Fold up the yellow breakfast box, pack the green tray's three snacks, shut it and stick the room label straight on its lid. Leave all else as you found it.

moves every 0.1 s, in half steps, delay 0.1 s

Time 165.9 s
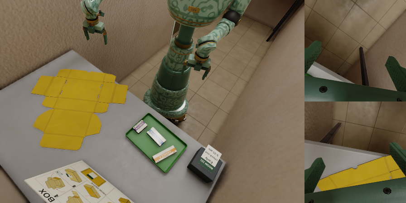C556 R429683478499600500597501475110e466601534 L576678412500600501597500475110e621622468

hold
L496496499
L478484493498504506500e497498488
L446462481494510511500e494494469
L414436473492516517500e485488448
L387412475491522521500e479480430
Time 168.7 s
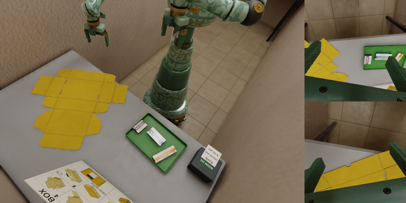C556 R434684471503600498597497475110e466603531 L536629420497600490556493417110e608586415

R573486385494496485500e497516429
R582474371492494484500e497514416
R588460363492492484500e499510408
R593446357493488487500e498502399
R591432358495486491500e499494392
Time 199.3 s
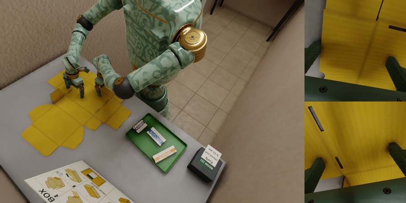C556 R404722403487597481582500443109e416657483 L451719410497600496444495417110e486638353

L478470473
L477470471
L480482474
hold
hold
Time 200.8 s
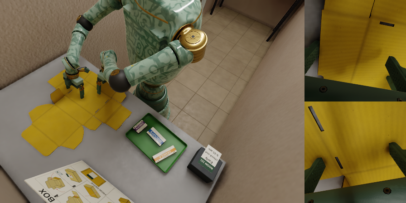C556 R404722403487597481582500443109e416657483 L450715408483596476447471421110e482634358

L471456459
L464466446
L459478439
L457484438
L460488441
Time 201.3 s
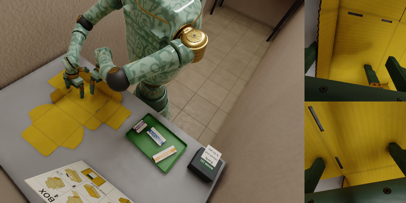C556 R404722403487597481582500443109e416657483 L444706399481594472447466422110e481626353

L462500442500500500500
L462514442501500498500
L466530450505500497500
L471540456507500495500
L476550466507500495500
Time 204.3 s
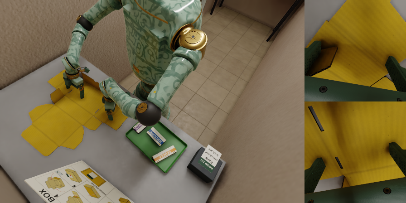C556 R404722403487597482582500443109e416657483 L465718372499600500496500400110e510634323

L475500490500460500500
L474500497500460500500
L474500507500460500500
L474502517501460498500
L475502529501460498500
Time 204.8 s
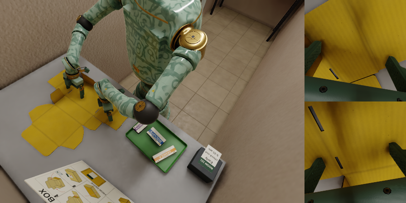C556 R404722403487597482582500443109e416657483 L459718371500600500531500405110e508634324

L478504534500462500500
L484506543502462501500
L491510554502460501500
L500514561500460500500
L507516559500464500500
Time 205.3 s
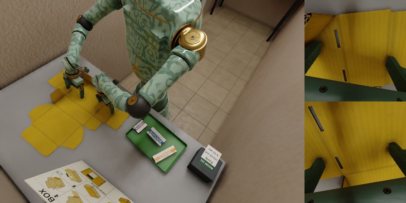C556 R404722403487597482582500443109e416657483 L456719383500600500563500422110e501636331

L506512538500476500500
L499506507500488500500
L476502463500484500500
L455496428503474500500
L443482414503478502500
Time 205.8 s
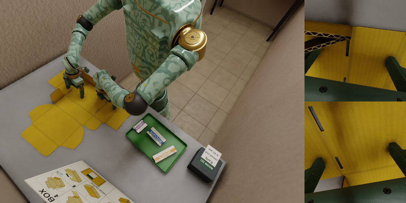C556 R404722403487597482582500443109e416657483 L454721384499600499578500437110e498638335

L440468415505488507500
L439460416505496507500
L442460421505498507500
L463472450503500505500
L485490480
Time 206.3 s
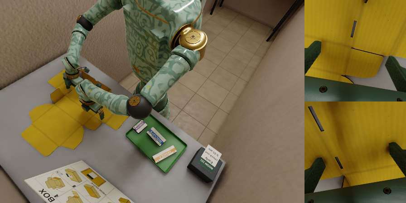C556 R404722403487597482582500443109e416657483 L439712364494600504583507445110e502633329

hold
hold
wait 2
L498504499
hold
hold
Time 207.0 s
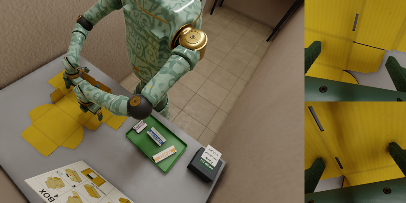C556 R404722403487597482582500443109e416657483 L439711363494600504583507444110e502632328

hold
L498530470e507508498
L498556445
L497556452
L493538479500502500500
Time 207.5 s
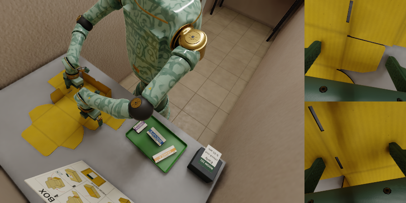C556 R404722403487597482582500443109e416657483 L439719356494600504583507445110e503634328

L483520505
L476508514
L477500513
L485492506
L485478506
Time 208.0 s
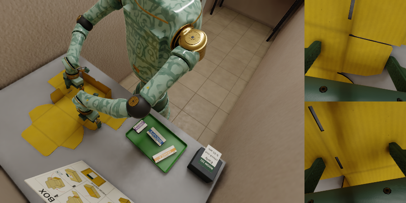C556 R404722403487597482582500443109e416657483 L437722356496600503583505444110e501637332

L483466509
L476458514
L473458515
L488474506
L509496492505500507500
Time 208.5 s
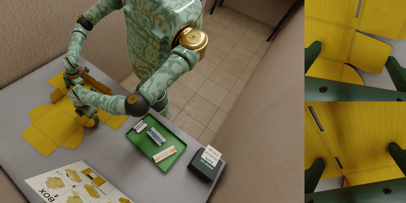C556 R404722403487597481582500443109e416657483 L435712358496600503583505444110e499633331

L523530480510500516500
L523550480515500522500
L504536495515500522500
L479506511512500520500
L475476516514502518500
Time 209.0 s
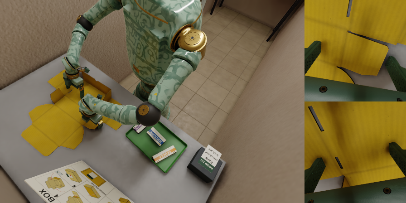C556 R404722403487597482582500443109e416657483 L438719355483598511581521445110e510638325

L481460511514500518500
L472452516510500513500
L464460520
L455472528
L451482530
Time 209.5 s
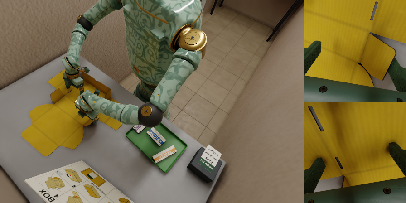C556 R404722403487597482582500443109e416657483 L431709360472594519578534447110e512636323

L450484532
L451488530
L451500530498500499500
L454516530497500498500
L459532526497500495500
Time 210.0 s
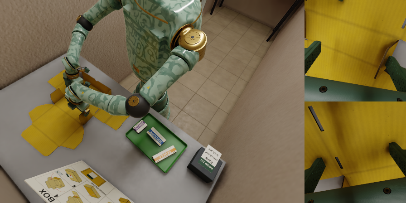C556 R404722403487597482582500443109e416657483 L419706368472594519578533447110e500635331

L467540520495500493500
L477540513495500493500
L484536508495500493500
L492524504
L496504502
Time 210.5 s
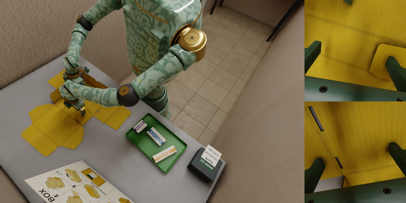C556 R404722403487597482582500443109e416657483 L412715373478597515580526445110e491639345

L497462500498500496500e489468491
L498430496493498489500
L508444463486498482500
L521480428484500475460
L520510404487500477460
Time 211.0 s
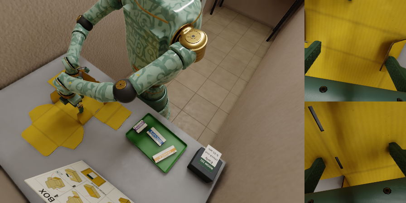C556 R404722403487597481582500443109e416657483 L414705369487599508582515445107e488632344

L512524400491500483460
L515532410491500488460
L524536427493500492460
L538538449497500495470
L544532471498500499500
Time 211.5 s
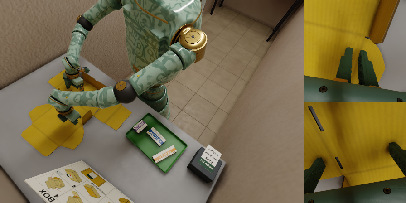C556 R404722403487597482582500443109e416657483 L419711348499600501583501444012e488633345

L530522488
L511510496
hold
hold
hold
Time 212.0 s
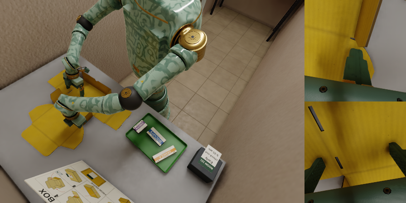C556 R404722403487597482582500443109e416657483 L425715345499600500583500444000e493635339

hold
hold
L497500498
hold
L497502498
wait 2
R505540504 L499502507
R505542504 L504502514
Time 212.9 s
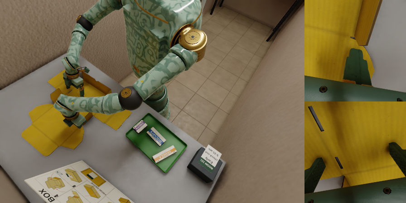C556 R404722403487597482582500443109e416657483 L425715344499600500583500444000e493635339

L509498517
L511494519501500498500
L510484520
L512474527e505478481
L518468535499500502500e510470475
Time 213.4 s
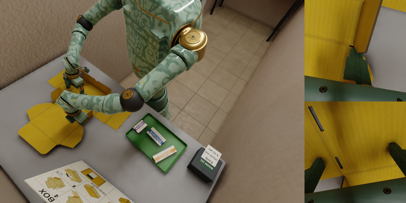C556 R404722403488598482582500443109e416657483 L428713348499600499583500444000e495634336

L522470540495500503500
L517484534
L508500519501502498500
hold
hold
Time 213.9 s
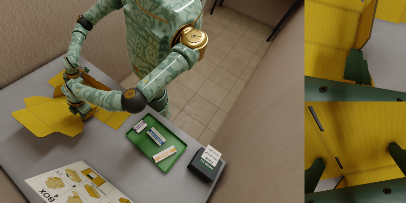C556 R404722403488598482582500443109e416657483 L431705354496600495583500444000e496627331

hold
hold
L515498527496500502500
L525488545489500507500
L534490557488500509500
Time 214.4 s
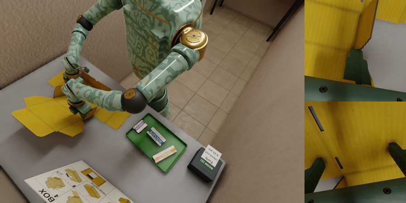C556 R404722403488598482582500443109e416657483 L431705354496600495583500444000e497627331

L533500554489500507500
L527508549491500505500
L522510543491500505500
L520512536495500503500
R503538505 L516508525498500503500
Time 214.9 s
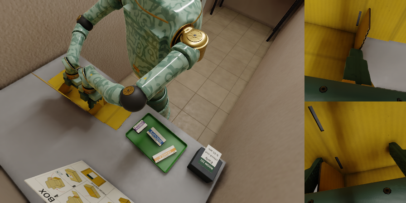C556 R404722403487597481582500443109e416657483 L439702368487597482583500444000e496624331

R502518507504496501500 L509506515
R497498510503496500500
R475494526503496500500
R450496537502498501496
R461500527
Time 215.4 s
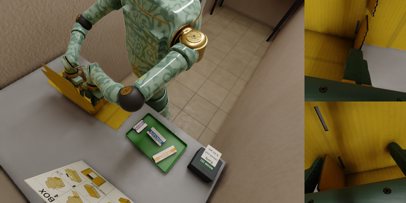C556 R402722405489598482583500444110e415656485 L442703371486597480583501444000e495624331

R484504510500498500496
hold
R501502498500500500496
hold
R500500500502500501496
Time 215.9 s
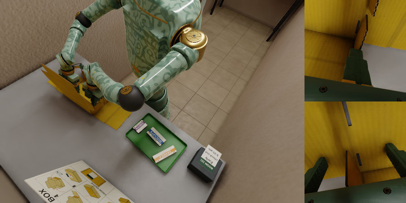C556 R397722409489598482583500445099e414654488 L441703371486597480583501444000e495624332

hold
R502500501500500500496
hold
R500500500500500500496
hold
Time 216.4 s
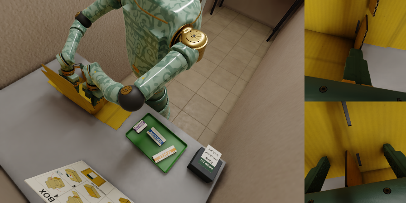C556 R397722409488598483583500445091e414654488 L441703371486597480583501444000e495624332

R500500500500500500496
hold
R502500501500500500495
hold
R500500500500500500495
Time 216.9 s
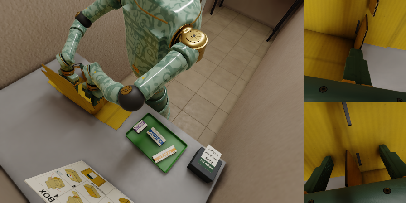C556 R397722409488598483583500445078e414654487 L441703371486597480583501444000e495624332

hold
R500500500500500500495
hold
R500500500500500500495
hold
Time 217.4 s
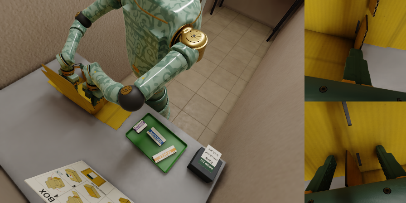C556 R397722409488598483583500445068e414654487 L441703371486597480583501444000e495624332

R501500498500500500495
hold
R502500501500500500495
hold
R500500500500500500495
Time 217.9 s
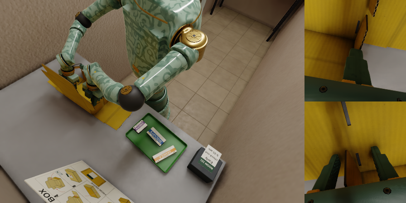C556 R397722409488598483583500445053e414654487 L441703371486597480583501444000e495624332

R500500500
R500500500500500500495
hold
R500500500500500500495
hold
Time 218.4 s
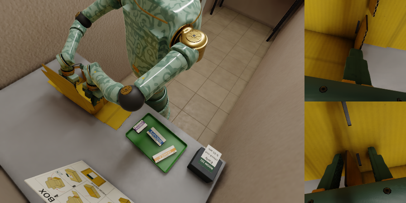C556 R397722409488598483583500445043e414654487 L441703371486597480583501444000e495624332

R502500501500500500495
hold
R500500500500500500495
hold
R500500500500500500495
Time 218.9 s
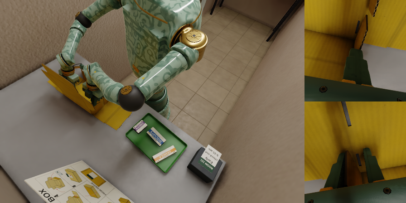C556 R397722409488598483583500445028e414654487 L441703371486597480583501444000e495624332

hold
R500498500500500500495
hold
R500500500500500500495
hold
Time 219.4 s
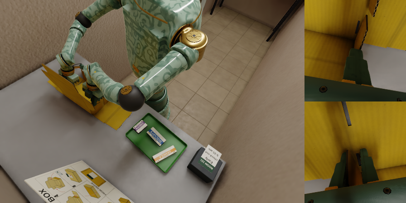C556 R397722409489598483583500445018e414654487 L441703371486597480583501444000e495624332

R502500501500500500496
hold
R500500500500500500497
hold
R500498500500500500497
